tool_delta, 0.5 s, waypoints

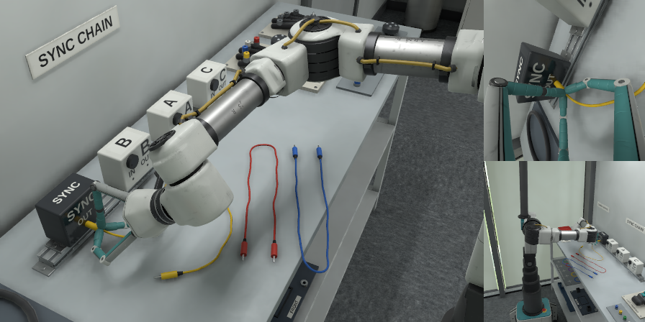R -271 682 618, -73 61 30, 50 78 -38, 1, tips 0 -4 165, 8 2 169, -8 2 169. Base. Camera 714, 0 64 77, 100 0 0

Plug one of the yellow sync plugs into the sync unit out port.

R500500500500500500516t500490503i505506498m495505499 B500500500
